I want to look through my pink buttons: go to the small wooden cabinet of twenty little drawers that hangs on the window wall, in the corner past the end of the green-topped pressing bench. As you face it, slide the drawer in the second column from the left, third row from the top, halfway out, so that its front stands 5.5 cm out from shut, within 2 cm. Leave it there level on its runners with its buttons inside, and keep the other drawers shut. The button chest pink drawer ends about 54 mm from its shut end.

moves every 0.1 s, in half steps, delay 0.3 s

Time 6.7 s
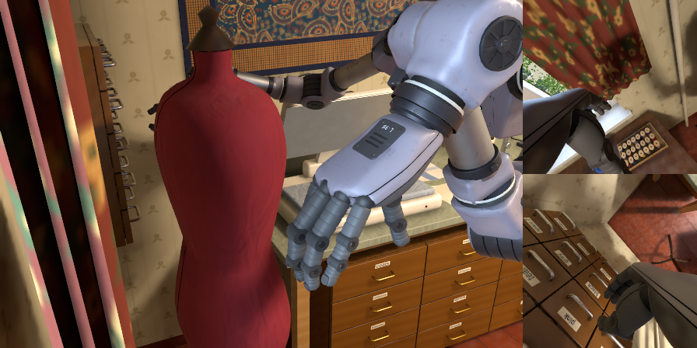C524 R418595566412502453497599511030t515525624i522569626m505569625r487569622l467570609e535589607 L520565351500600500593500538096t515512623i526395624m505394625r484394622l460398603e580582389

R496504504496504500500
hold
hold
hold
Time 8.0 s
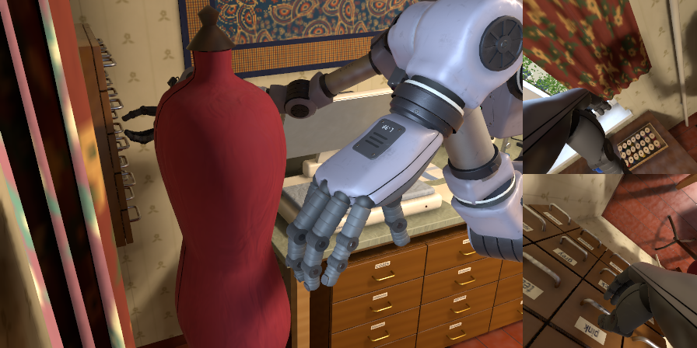C524 R400598563407500462500600500023t515528624i522566625m505566625r488566622l468568609e521590589 L520565351500600500593500538096t515512623i526395624m505394625r484394622l460398603e580582389

Rt500505500i500496500m500495500r500495500l501494500
Rt500505500i500496500m500495500r500495500l501494500
Rt500504500i500495500m500495500r500494500l501494500
Rt500505500i500495500m500495500r501494500l501494500
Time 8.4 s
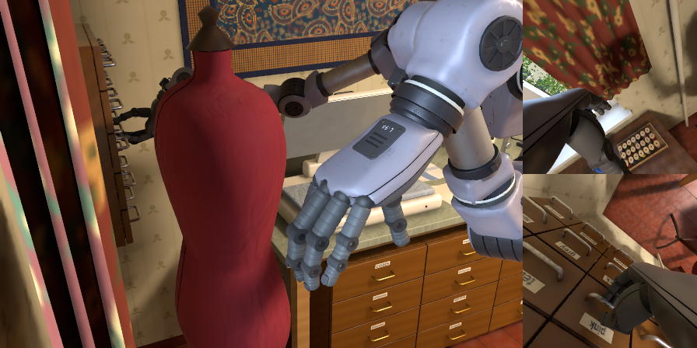C524 R395598561407500463500600500016t515531625i522562625m505562625r488561622l469562610e518587584 L520565351500600500593500538096t515512623i526395624m505394625r484394622l460398603e580582389

Rt500505500i500495500m500495500r500494500l501495500
Rt500505500i500495500m500495500
Rt500504500m500498500r500498499
Rt501511496i500495498m500498499r500496498l501497500
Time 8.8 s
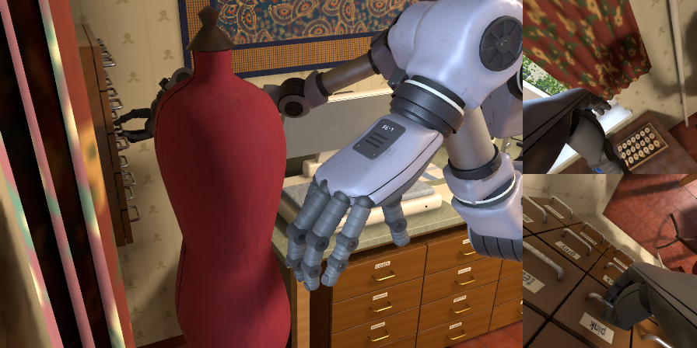C524 R395598561407500463500600500004t515537625i521556625m505556625r489555622l470555610e518587584 L520565351500600500593500538096t515512623i526395624m505394625r484394622l460398603e580582389

R508500503t502521491i499490495m500496497r500495498
R517500506t503527486i499486493m500494496
R529502511t503525488r500495498l500498499
R537502514m500495498r500495498l500497499
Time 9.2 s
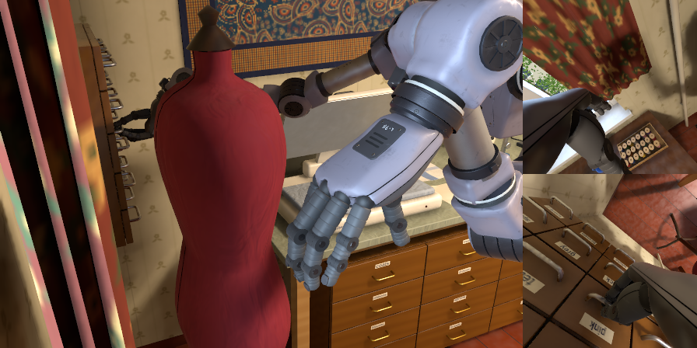C524 R395598561407500463500600500000t515541625i521553626m505552625r489552622l471552610e518587584 L520565351500600500593500538096t515512623i526395624m505394625r484394622l460398603e580582389

R538502516m500495498
R536502516i499487494
R531502511
R523502509t503518492i499490496m500496498r500496498l500498500
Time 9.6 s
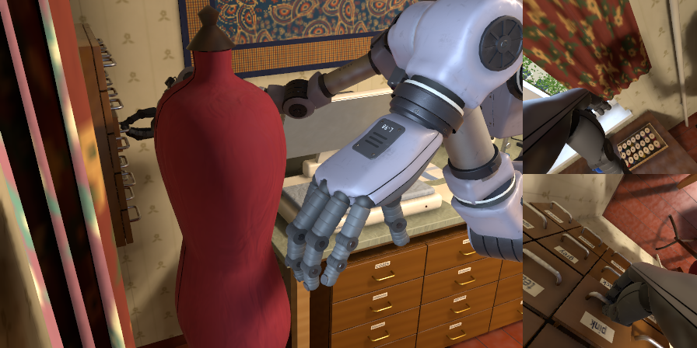C524 R400597563407500463500600500000t515543623i521552624m505550624r489551622l471550610e522590589 L520565351500600500593500538096t515512623i526395624m505394625r484394622l460398603e580582389

R515502506t501506498i500497499m500499500r500499500l500499500
R508502503t500499500i500501500m500501500r500501500l500501500
hold
Ri500501500m500501500r500501500
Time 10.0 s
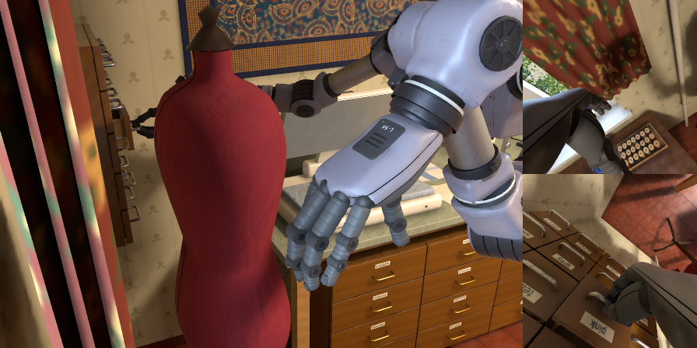C524 R407598566407500462500600501000t515543623i521552624m505550624r489551622l471550610e527591596 L520565352500600500593500538096t515512623i526395624m505394625r484394622l460398603e580582389

Rt500500499i500501500m500502500r500501500l500502500
Rt500498500i500503500m500503500r500503500l500500499
Rt500493500i501507500m500509500r499508499l498508500
Rt500488500i501510500m500512501r499509500l496518500
Rt500487500i501512500m500514501r499512500
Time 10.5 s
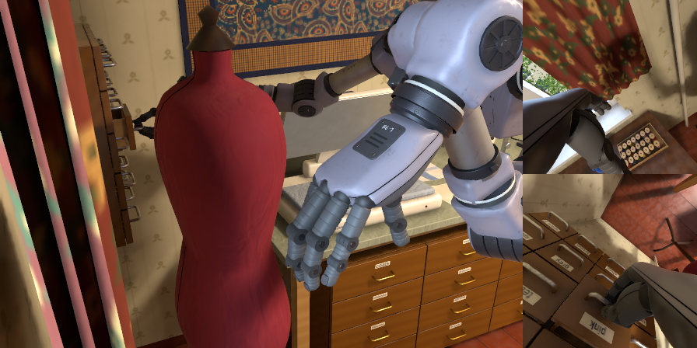C524 R408598566407500463500600500000t515540624i521553625m505551624r489553622l471551610e528591597 L520565351500600500593500538096t515512623i526395624m505394625r484394622l460398603e580582389

Rt500487501i501513501m500513501r499509500l498509500
R502500500t500489501i501512501m500512501r499509500l498509500
R504500500t500489500i501512500m500511500r499511500l498511500
R506500503t500491500i501509500m500509500r499511500l498511500
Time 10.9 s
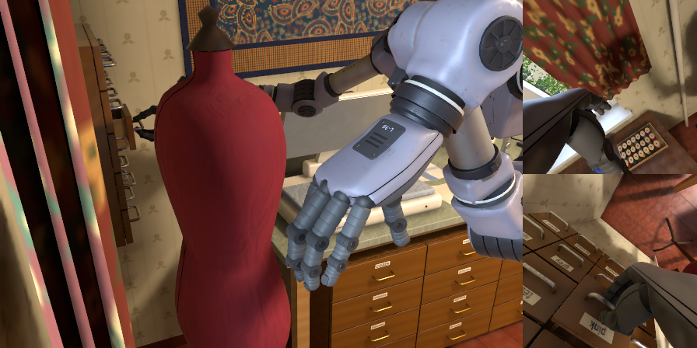C524 R408598566407500463500600500019t515530624i522563625m505563625r488562622l468566610e528591597 L520565351500600500593500538096t515512623i526395624m505394625r484394622l460398603e580582389

R511500505r499509500
R519500508i500502500
R531500513
R542500519
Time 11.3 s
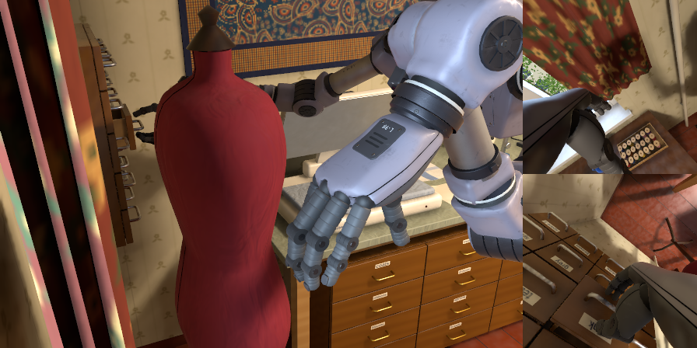C524 R408598566407500463500600500047t515516624i523578625m505578625r487576622l465578610e528591598 L520565351500600500593500538096t515512623i526395624m505394625r484394622l460398603e580582389

R552500522
R558500522
R558500522
R554500522
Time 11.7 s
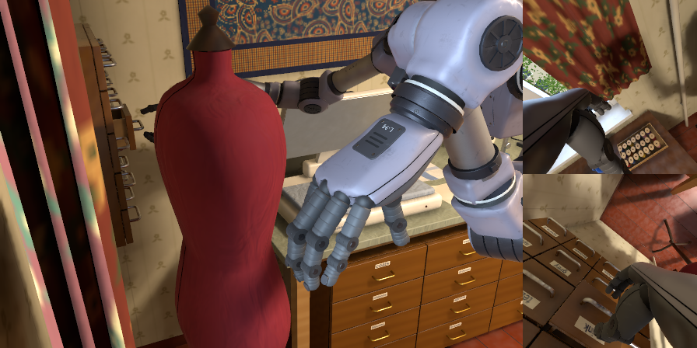C524 R414598569407500463500600500052t515513625i524580625m505580625r486580622l465581610e534591605 L520565351500600500593500538096t515512623i526395624m505394625r484394622l460398603e580582389

R544498517
R533498514
R519500506
R508500503500500498500
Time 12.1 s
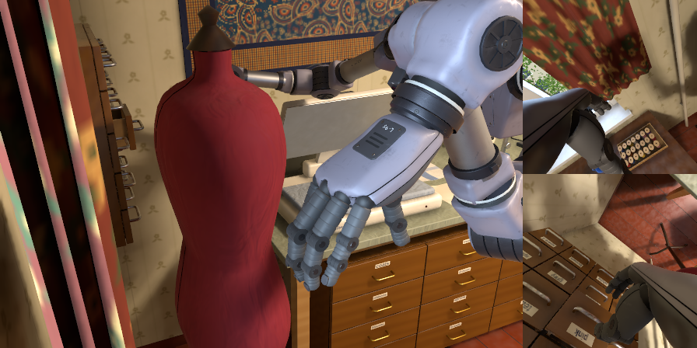C524 R426598574407500463500600500052t515513625i524580625m505580625r486580622l465581610e544583619 L520565351500600500593500538096t515512623i526395624m505394625r484394622l460398603e580582389

R500500500
hold
hold
hold
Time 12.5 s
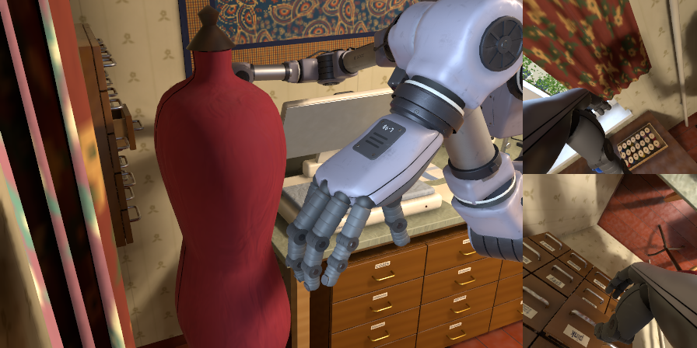C524 R431598576407500463500600500052t515513625i524580625m505580625r486580622l465581610e547575624 L520565351500600500593500538096t515512623i526395624m505394625r484394622l460398603e580582389

hold
hold
hold
hold
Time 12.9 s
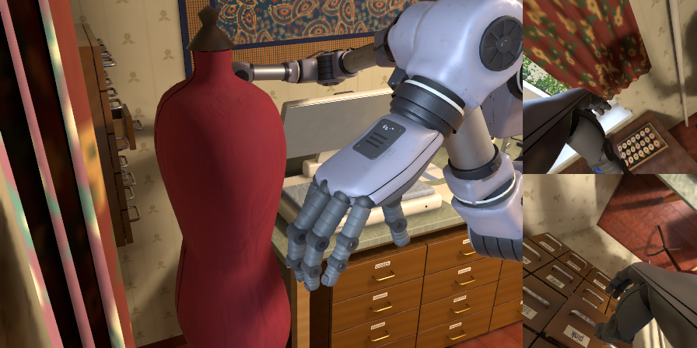C524 R431598576407501463501600500052t515513625i524580625m505580625r486580622l465581610e547576624 L520565351500600500593500538096t515512623i526395624m505394625r484394622l460398603e580582389

hold
hold
hold
hold
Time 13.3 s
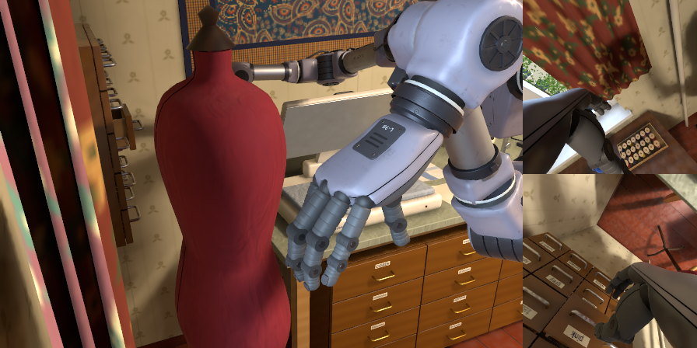C524 R431598576407501463501600500052t515513625i524580625m505580625r486580622l465581610e547576624 L520565351500600500593500538096t515512623i526395624m505394625r484394622l460398603e580582389

done
